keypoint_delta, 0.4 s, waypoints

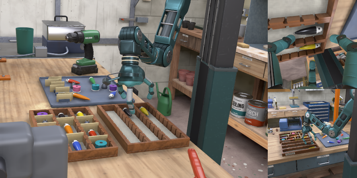R 39 428 1210, 20 92 33, 15 -36 92, 94, tips 0 -55 153, 48 28 153, -48 27 152. Base. Camera 490, 2 30 95, 100 -8 0

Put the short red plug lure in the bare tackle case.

R471471543487500476498513491t500497500i502501500m497501501 B500500500
